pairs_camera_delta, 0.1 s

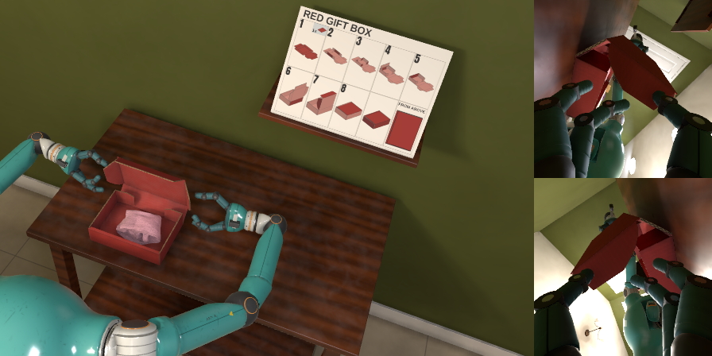R -206 98 1708, -98 -19 4, -16 90 41, 66, tips 0 -50 146, 12 48 147, -12 17 144. L -508 -3 1744, 87 45 -18, 34 -83 -45, 56, tips 0 50 145, 12 -49 146, -12 2 139. Base. Camera 1455, 13 -66 -74

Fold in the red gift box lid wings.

R: grip=-7 thumb thumb_x=+0 thumb_y=+0 thumb_z=+0 index index_x=+0 index_y=+0 index_z=+0 middle middle_x=+0 middle_y=-16 middle_z=-4 | L: thumb thumb_x=+0 thumb_y=+0 thumb_z=+0 index index_x=+0 index_y=+0 index_z=+0 middle middle_x=+0 middle_y=+0 middle_z=+0 | base forward=+0 left=+0 turn_left=+0.0
